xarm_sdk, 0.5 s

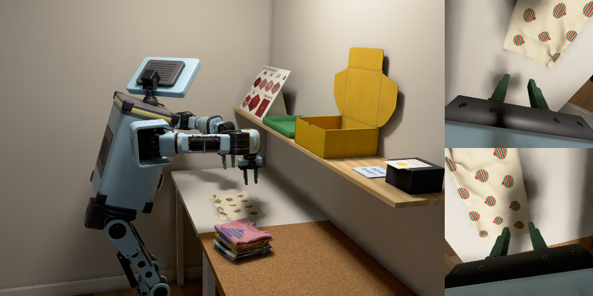R 532 -118 948, 8 0 -100, 99 -11 8, 38. L 513 130 956, 9 -1 -100, -99 -9 -9, 39. Base. Camera -299 -1920 1636, 34 91 -25, 94 -35 1
right.set_servo_cartesian([531.5, -117.9, 947.8, 175.4, -0.3, 83.9])
right.set_gripper_position(296)
left.set_servo_cartesian([513.2, 129.9, 955.9, -174.9, -0.8, -84.7])
left.set_gripper_position(299)
base.move(0.0, 0.0, 0.0)

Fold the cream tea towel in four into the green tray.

right.set_servo_cartesian([536.8, -117.3, 923.6, 176.1, -0.9, 67.6])
left.set_servo_cartesian([482.6, 94.6, 943.6, -174.7, -2.7, -70.8])
base.move(-0.3, 0.0, 0.0)
